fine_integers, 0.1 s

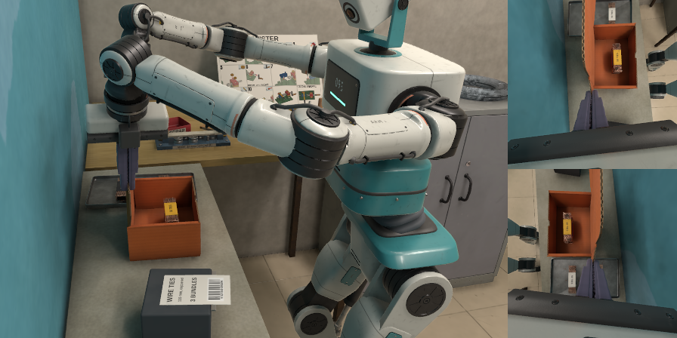R 603 -104 195, 7 32 -95, 99 -14 3, 2. L 602 164 197, 8 -32 -94, -99 -15 -3, 2. Base. Camera 532 988 610, -18 -89 -43, -98 18 4
60256,-10413,19521,-22016,-19165,-3948,154,60154,16366,19683,22052,-19054,4040,154,0,0,0

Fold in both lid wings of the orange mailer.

59514,-10286,19513,-23618,-17364,-4359,31,59529,16175,19675,23575,-17338,4379,0,3,-1,-1
